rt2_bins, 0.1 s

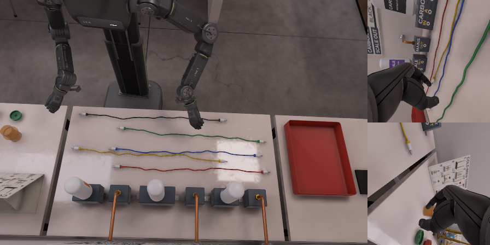R 394 -276 114, 0 -61 -79, 100 0 0, 14, tips 12 20 104, 13 58 106, 5 36 63, -9 33 55, -18 33 51. L 399 493 116, 1 62 -79, -100 1 0, 15, tips 12 -20 105, 13 -59 105, 5 -36 62, -8 -34 56, -18 -33 50. Base. Camera 948 382 1381, -40 2 -92, -9 99 6

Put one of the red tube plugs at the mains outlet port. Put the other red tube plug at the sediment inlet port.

0 128 128 128 128 128 128 209 128 128 128 128 128 128 128 128 128 128 128 128 128 128 128 128 128 128 128 128 128 207 128 128 128 128 128 128 128 128 128 128 128 128 128 128 128 137 141 129
